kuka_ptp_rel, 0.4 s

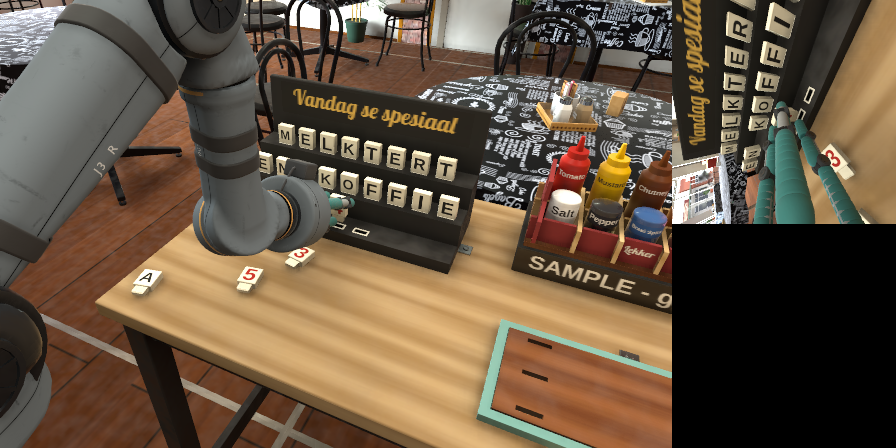R joints -17 21 50 130 15 -73 52, 748 33 73, 88 2 -48, -23 -85 -47, 35. Torso joints 713. Base. Camera 153 -252 511, 74 35 -58, 43 -90 1

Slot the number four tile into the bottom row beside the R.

PTP_REL {A1 -0.06, A2 0.32, A3 3.11, A4 -1.14, A5 0.29, A6 -1.99, A7 0.98}
GRIP(26.8)
